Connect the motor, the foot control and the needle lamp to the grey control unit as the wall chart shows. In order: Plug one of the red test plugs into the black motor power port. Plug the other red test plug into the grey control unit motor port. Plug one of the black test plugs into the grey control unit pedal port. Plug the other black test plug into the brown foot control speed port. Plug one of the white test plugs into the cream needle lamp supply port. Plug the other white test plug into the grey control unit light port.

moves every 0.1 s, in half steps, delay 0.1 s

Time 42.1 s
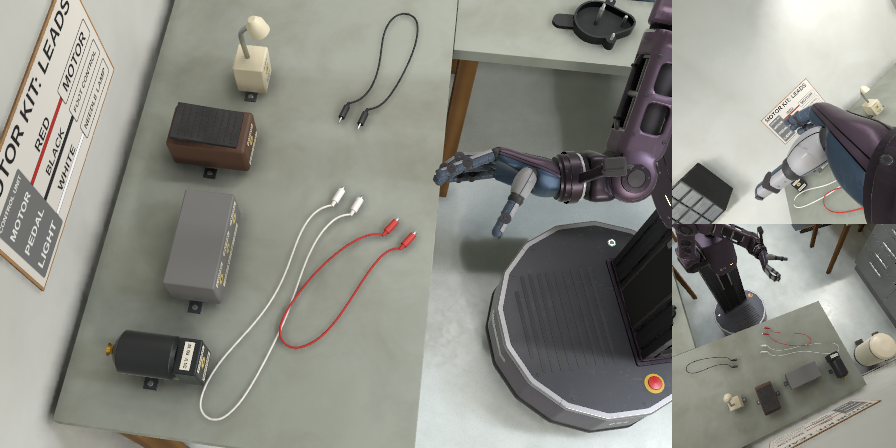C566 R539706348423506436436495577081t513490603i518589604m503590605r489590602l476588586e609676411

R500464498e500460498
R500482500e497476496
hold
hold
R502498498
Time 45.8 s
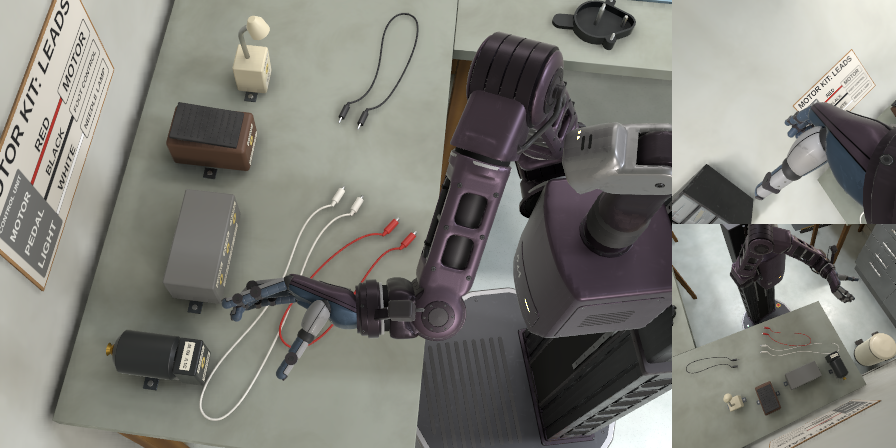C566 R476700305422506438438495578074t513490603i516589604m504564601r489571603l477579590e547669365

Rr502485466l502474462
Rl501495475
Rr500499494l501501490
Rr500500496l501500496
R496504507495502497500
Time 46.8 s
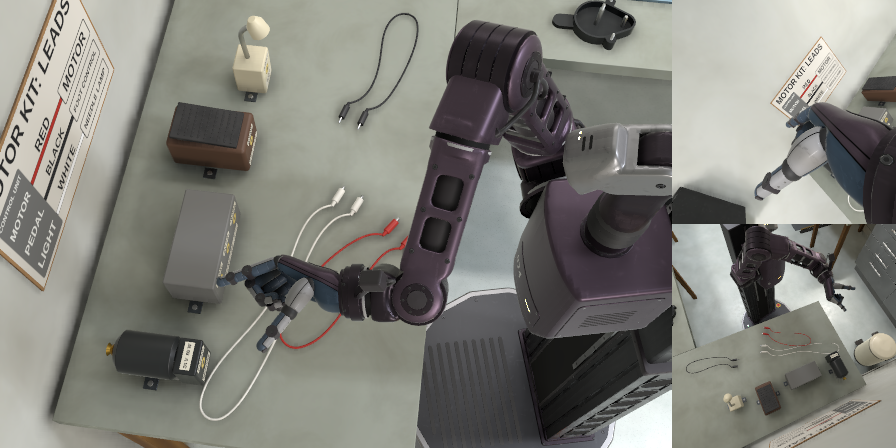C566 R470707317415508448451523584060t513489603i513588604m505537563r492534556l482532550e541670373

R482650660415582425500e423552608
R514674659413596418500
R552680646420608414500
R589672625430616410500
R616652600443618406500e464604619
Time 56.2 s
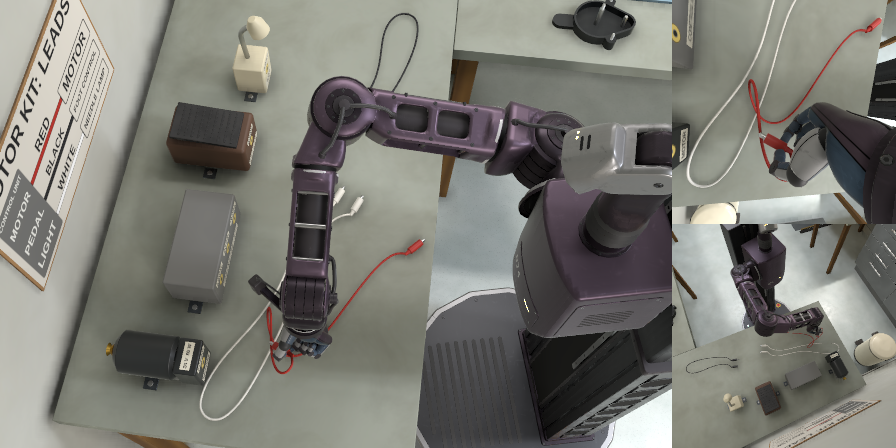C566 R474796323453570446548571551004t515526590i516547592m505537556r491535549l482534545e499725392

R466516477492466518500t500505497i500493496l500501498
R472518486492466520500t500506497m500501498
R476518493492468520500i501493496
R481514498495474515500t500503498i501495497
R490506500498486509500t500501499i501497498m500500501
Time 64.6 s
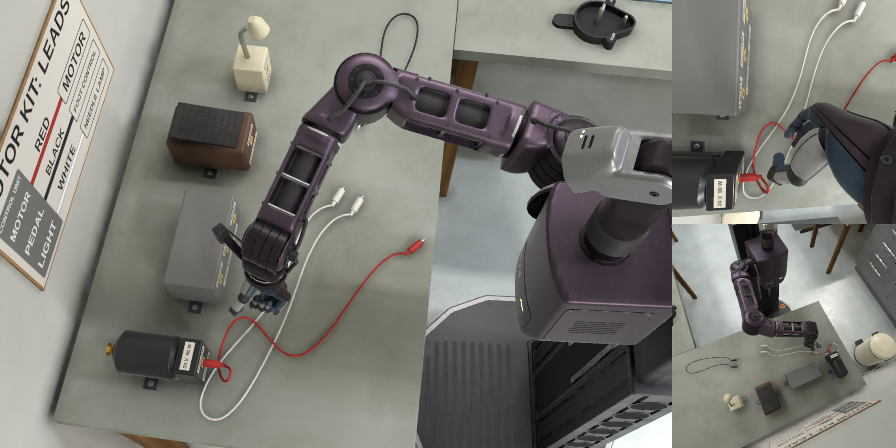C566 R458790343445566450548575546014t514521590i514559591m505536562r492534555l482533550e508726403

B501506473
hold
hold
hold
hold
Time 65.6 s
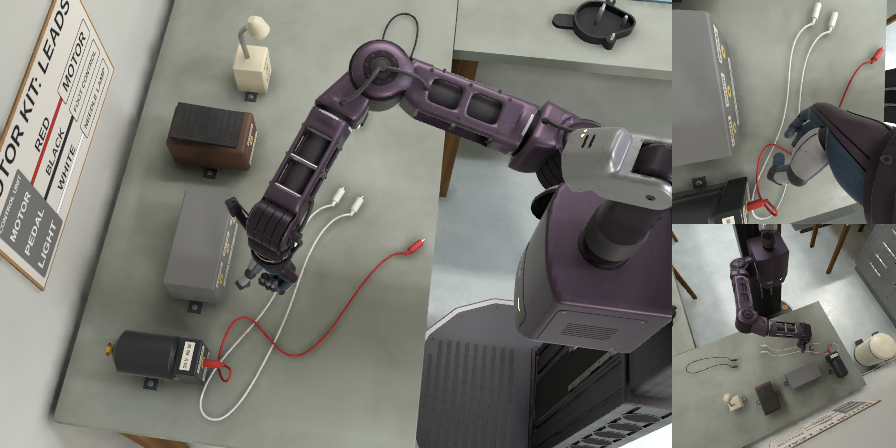C566 R462790352441571461560571537014t514521590i514559591m505536562r492534555l482533550e513725408

R548498511502534481500e505484506
R552498514502534478500e508470503
R554498513502534478500e508472503
R554498513503534480500e509482509
R554500513503532480500e509490513
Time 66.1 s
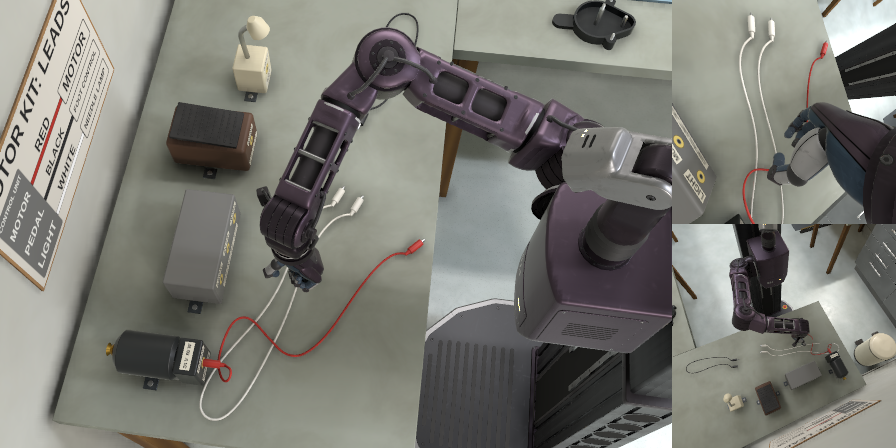C566 R475790356445581480580558515014t514521590i514559591m505537562r492534555l482533550e515720409

R554500513502532478500
R554502513501534479500
R552502514502534481500
R552504514503532480500
R554504513503532480500
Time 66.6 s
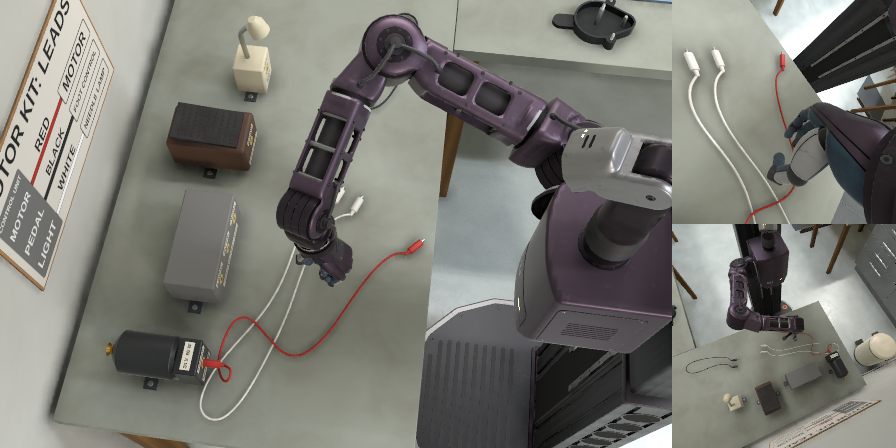C566 R489791360457590496590543490014t514521590i514559591m505537562r492534555l482533550e517718413

R554506513502534478500
R552506514502534478500
R553508515502534478500
R553508515502534481500
R552510514502534481500
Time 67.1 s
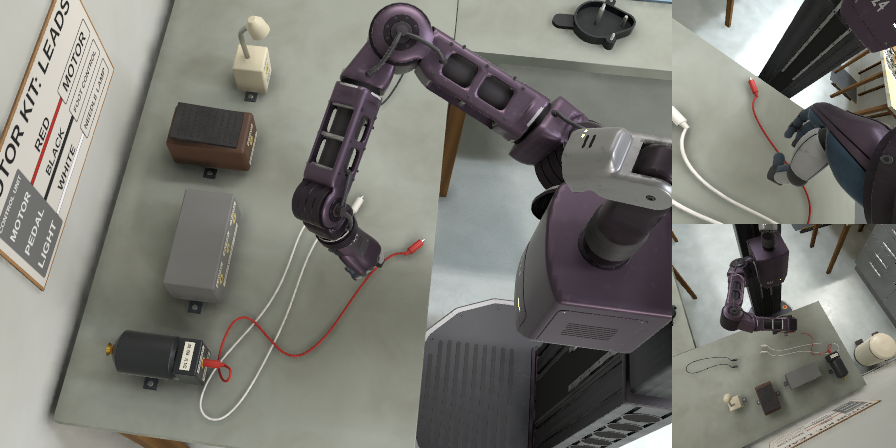C566 R503793365475596508589526463014t514521590i514559591m505537562r492534555l482533550e520719419

R550512514503532480500
R549514515503532480500
R550516514502534478500
R548518514501534479500
R543520514502534481500
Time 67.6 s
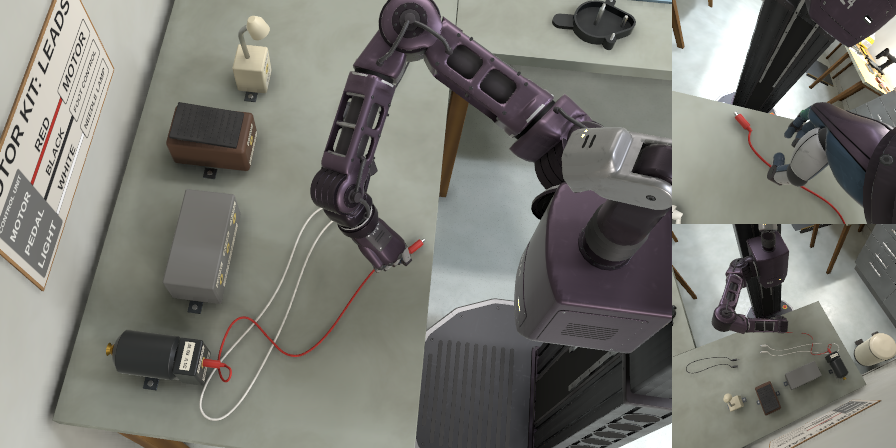C566 R517796369496599515578512438014t514521590i514559591m505537562r492534555l482533550e525722427

R538522512503532480500
R530522509503532480500
R522524507503534480500
R514522506502532481500
R508514503501520488500
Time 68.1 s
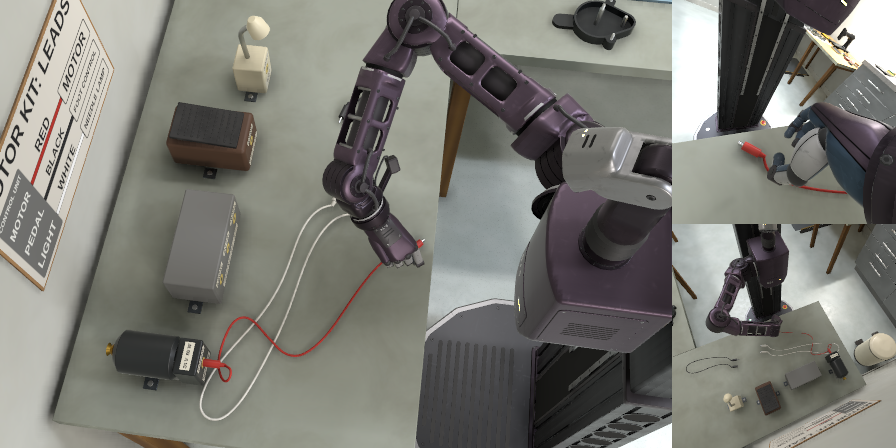C566 R525802372518597515557502418014t514521590i514559591m505537562r492534555l482533550e529727433

hold
R501500497
hold
R502504499500498500500
R507520505500492500500
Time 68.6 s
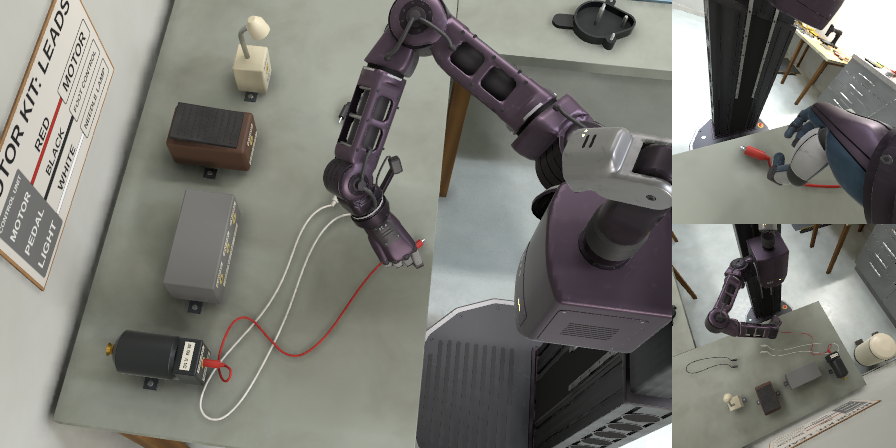C566 R526804372522597513552500415014t514521590i514559591m505537562r492534555l482533550e530729434

R514536511500484500500e496532502
R517542511500482500500e501546506
R514542509501486502500
R509532504501492502500
R505520502
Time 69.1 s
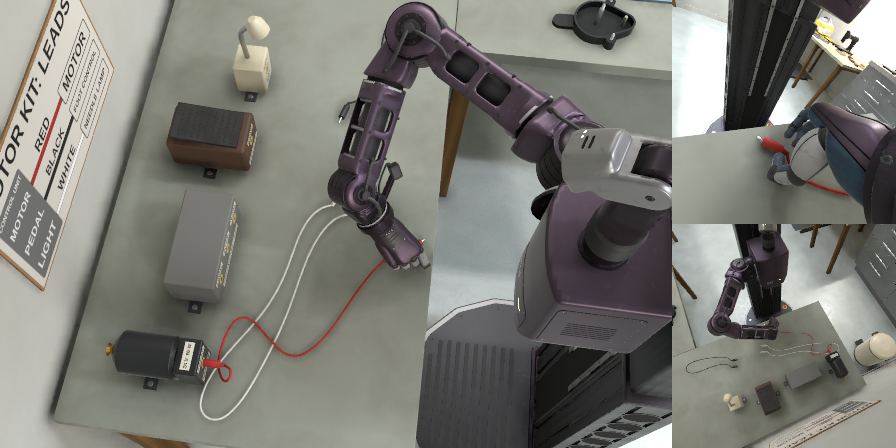C566 R529813375520597516562500421014t514521590i514559591m505537562r492534555l482533550e529737434

R504512500
R502504499
hold
Rt500502500i500497500m500500499
Rt500505499i501495499m500500497r500500497l500500498
Rt500506498i501494498l501500498
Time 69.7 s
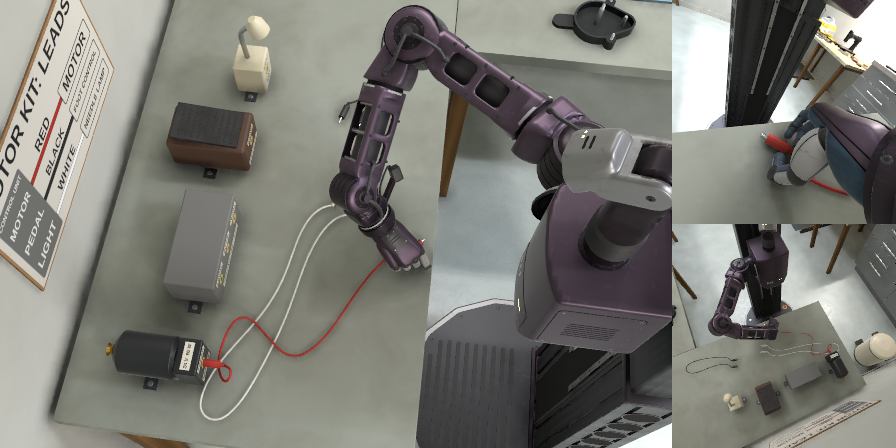C566 R529815376520597516562500422013t514521590i514557591m505537562r492534555l482533550e529738434

Rt501506498i501495498m500500497
Rt500505499i500496499m500500497r500500498l501501498
Ri500497500r500500498
Rm500500497r500500498l500500498
Rt500499501i500500501r500500498l500500498
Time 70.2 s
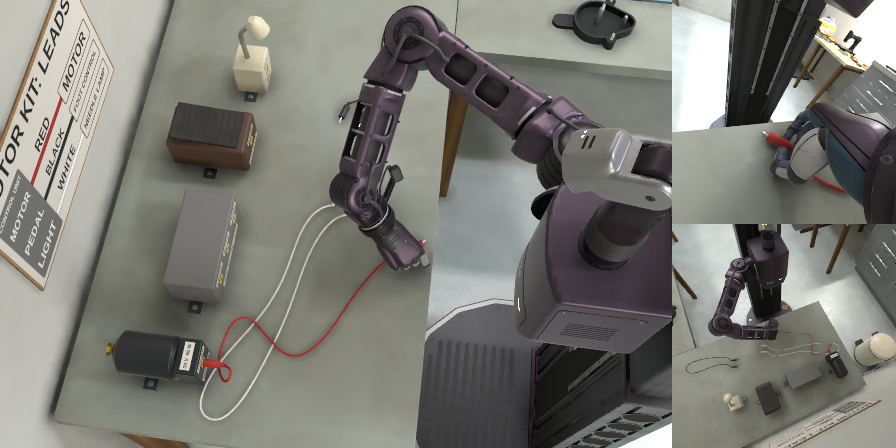C566 R529815376520597516562500422003t515528588i515551589m505537557r492534551l483533546e529738434

Rt500500501i500500501r500501498
Rt500501501i500499501l500501499
Rl500501500
Rt500502500i500498500
Rt500503499i500497499
Rm500501500
Rt501504499i501496499m500501499l500500499
Rt500502500i500499500
R501498497
R499486498i500498499m500500501
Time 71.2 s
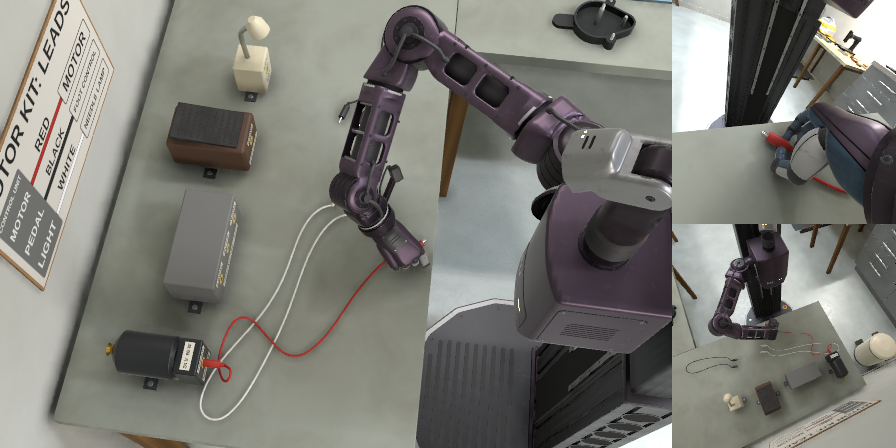C566 R529815375520597516562500422003t515529589i515550591m505537555r492535549l482534544e529738434

R498474496500498500500i500498499l500500501
R496468497497486508500t501503499i501497499
R495470496496474513500r500500501
R493472495496466518500
R488472495494466519500
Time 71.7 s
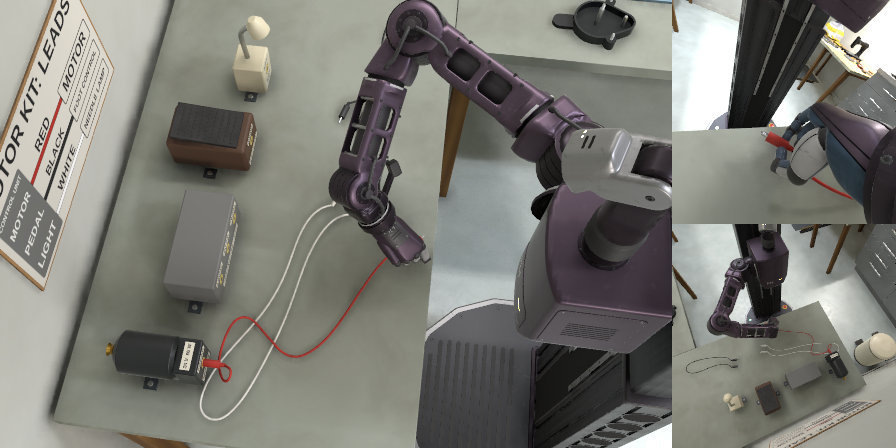C566 R528809375514598516569502428003t515529590i515551591m505537555r492535549l482534545e529734434

R484472495494466519500
R481472494496466518500
R477472494496466518500
R474472493494466519500
R469474493494466519500
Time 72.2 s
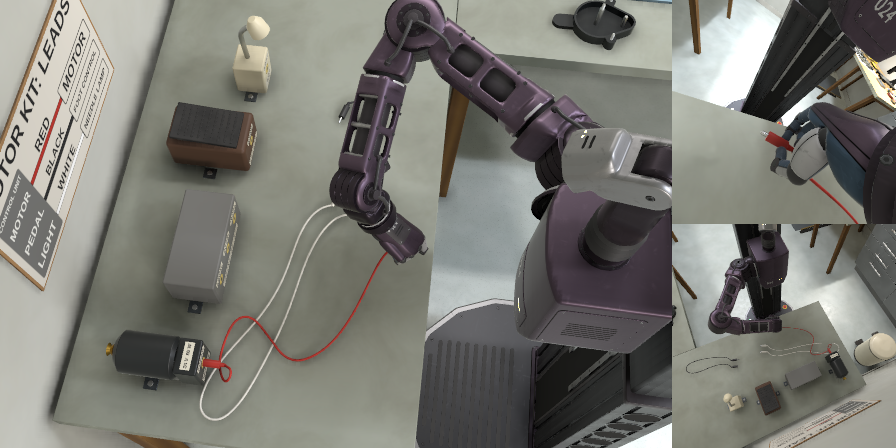C566 R523802374493599512587512452003t515529590i516551591m505537555r492535550l482534545e528729432

R469478492496468518500
R467480492496466518500
R464482492494466519500
R462484492494466519500e494478489
R462486492495466521500e495462482
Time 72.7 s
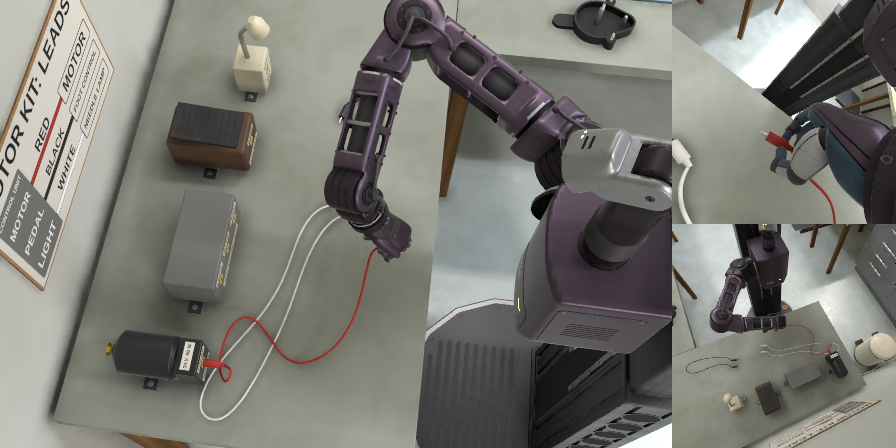C566 R514796372474597502594526479003t515529590i516551591m505537555r492535550l482534545e527725430

R464490492497466520500e494472485
R462492492496466518500e498486492
R461492493494466519500
R461494493494468519500
R462496492494468519500
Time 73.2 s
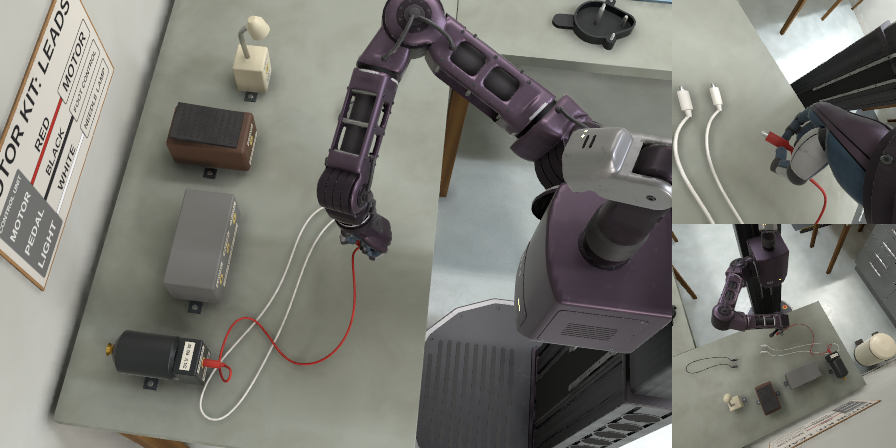C566 R503794371460591487591541506003t515529590i516551591m505537555r492535550l482534545e526719426

R461500493494466519500
R459502494494466519500
R460502496497466520500
R460504496497466520500
R461506495494466519500
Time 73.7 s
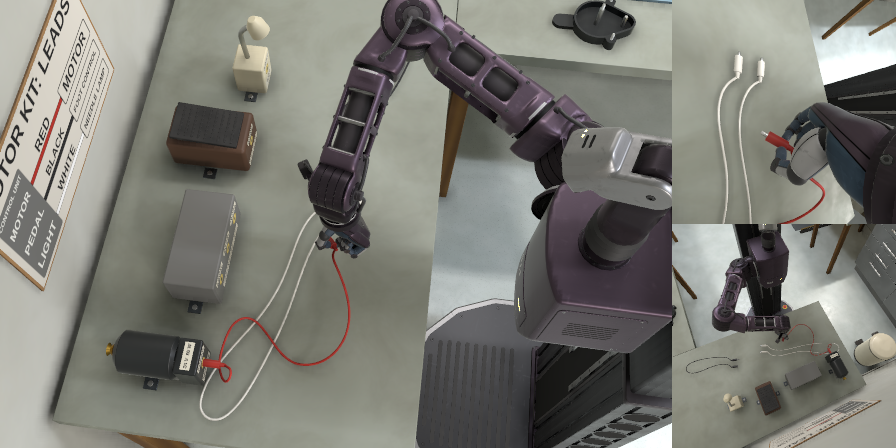C566 R492793369452582469577556529003t515529590i516551591m505537555r492535550l482534545e525721427

R461510495494466519500
R462510497494466519500
R462512497494468519500
R466512500495468521500
R470514500495466521500
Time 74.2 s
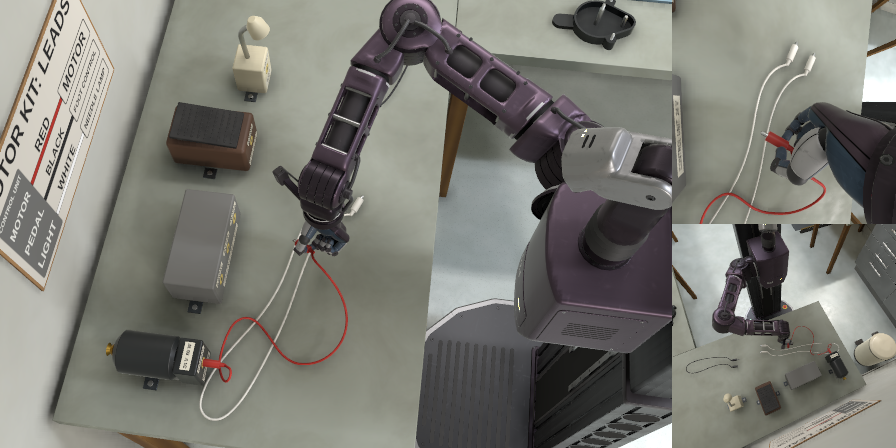C566 R481796368451572450555570546003t515529590i516551591m505537555r492535550l482534545e525726428

R473512500494466519500
R478512500494466519500
R480512501496468518500
R483512502496466518500
R487510500496468518500
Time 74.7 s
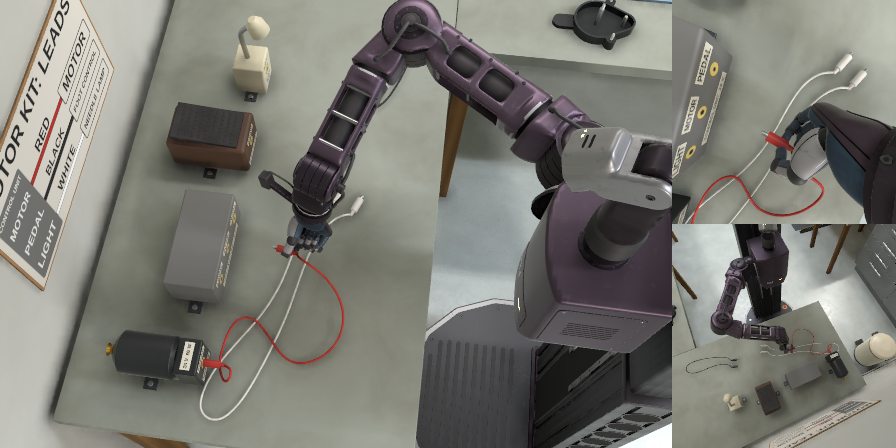C566 R475799368458561433526579556003t515529590i516551591m505537555r492535550l482534545e527731431

R494506501497480513500
hold
R501498497
hold
hold
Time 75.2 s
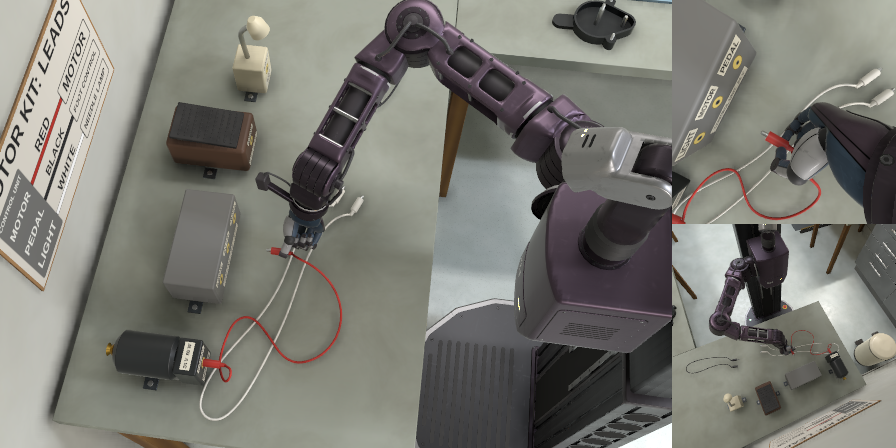C566 R473800368464556426511582557003t515529590i516551591m505537555r492535550l482534545e528734433

R479512502
R456522507498498501500
R443520507
R443510507i500497498
R453504504i500496498
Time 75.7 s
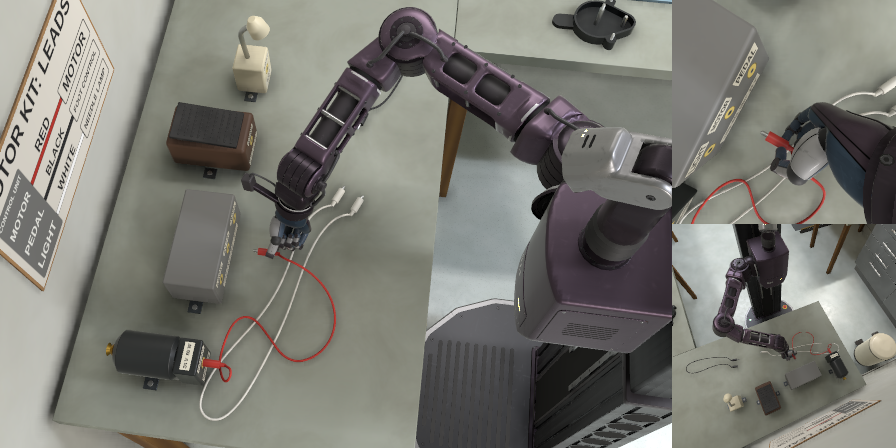C566 R465804369464556425510582556003t515529590i516551591m505537555r492535550l482534545e526737430

R468502503t500504499r500500499
R479498502500500500500t500503499m500500499l500500499
R485498501t500502500i500497499
R487498500m500499500l501500500
R487500500r500500501
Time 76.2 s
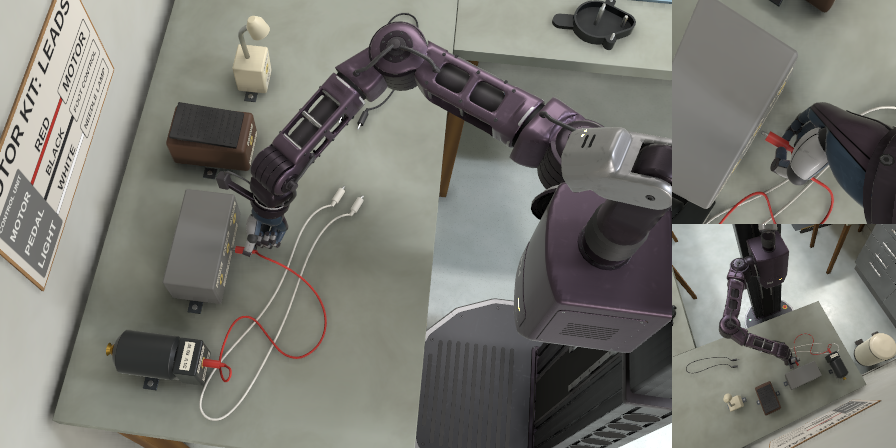C566 R456804371465556425510582556003t515529590i515550591m505537555r492535549l482534544e522739426

Rm500500501
R497498499
Rt502504498
Ri501496498r499500499
Rt502505498m500500499r499501498l500501499
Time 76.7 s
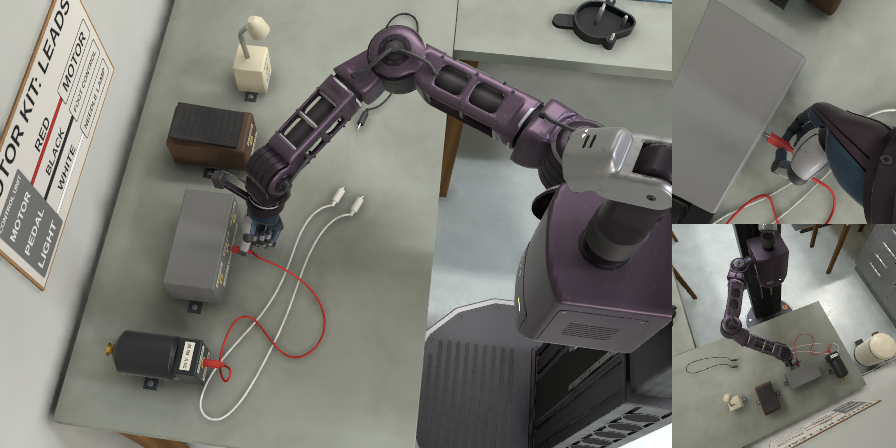C566 R455804371465556425510582556003t514528591i515550591m505537556r492535550l482534545e521740425

Rt501507497i501493497
Rt502513493i502488493r500500499
Rt503519489i504483489m500500499
R495496498i503483488r500500499
R490494498i501482488m500501498r500501499l500500499
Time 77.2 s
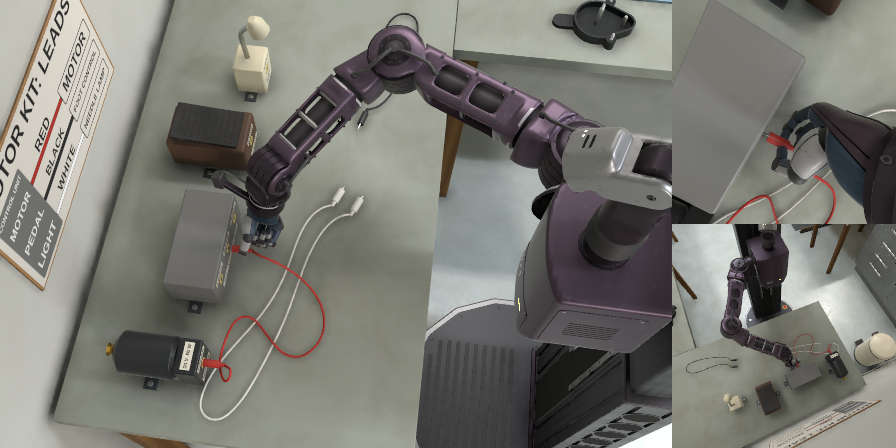C566 R455804371465556425510582556000t515531589i518550591m505537555r491535548l482535544e521740425

R487496497t504517490
R487496497i504483489
R486496498
R482496500501500502500
R479496499
